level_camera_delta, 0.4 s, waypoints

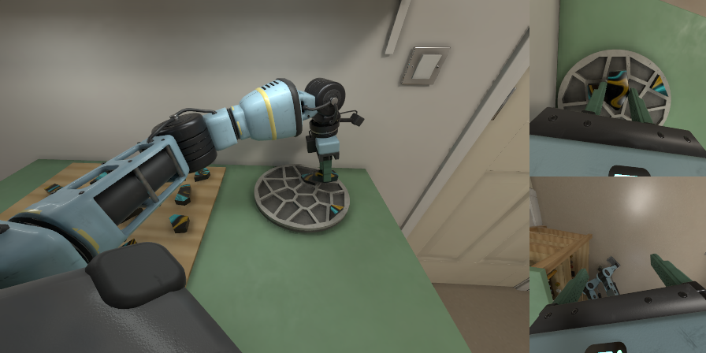R 459 280 -254, -1 100 0, 34 0 -94, 110. L 170 342 459, 19 98 -3, -4 -2 -100, 39. Base. Head 40 38. Camera 422, 0 61 79, 100 0 0

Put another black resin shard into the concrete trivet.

R500500500500499500500 L522520502502509498492
